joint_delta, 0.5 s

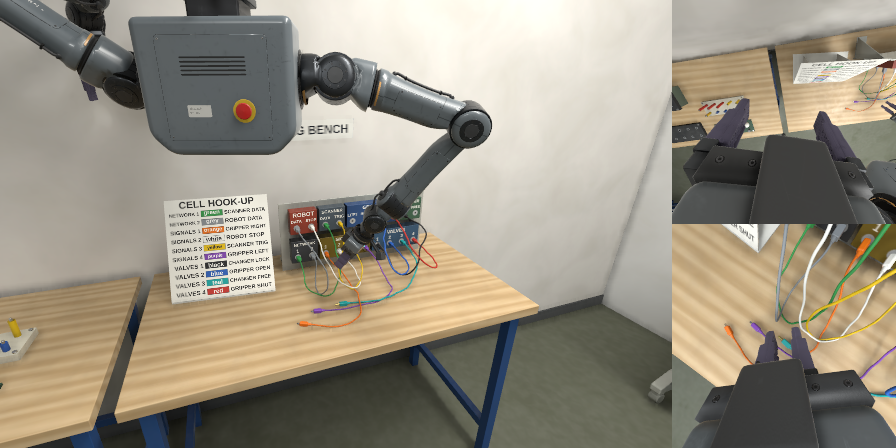R joints -11 78 -66 119 1 -12 25, 169 -262 163, 25 48 -84, 89 -45 0, 23. L joints 38 137 -11 135 -77 47 123, 243 438 685, 10 -1 -99, 2 -100 2, 94. Torso joints 702. Base. Camera -850 -263 714, 93 2 -38, 2 -100 0

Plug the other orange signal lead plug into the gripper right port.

R470364444439499448316500 B500500500
